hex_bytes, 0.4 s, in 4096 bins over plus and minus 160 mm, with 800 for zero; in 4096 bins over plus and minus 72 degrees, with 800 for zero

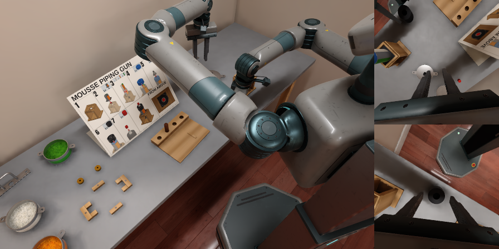R 204 829 711, 0 100 0, -40 0 -92, 87. L 42 710 944, 0 100 -1, -98 0 -20, 38. Base. Camera 888, -2 79 61, 100 3 0

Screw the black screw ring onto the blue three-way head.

7F78049637F27FE801528800800800800800800B4D800800800
